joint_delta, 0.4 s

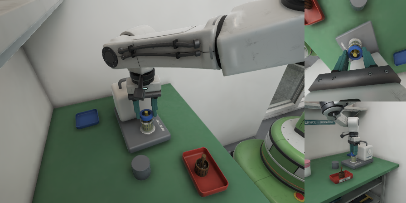R joints -36 70 103 86 -71 -76 46, 794 -98 109, 0 0 -100, 99 -17 0, 43. Torso joints 513. Base. Camera 885 316 466, -21 -77 -60, -95 30 -5

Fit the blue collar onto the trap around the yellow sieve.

R500489494494515495428488 B500500500
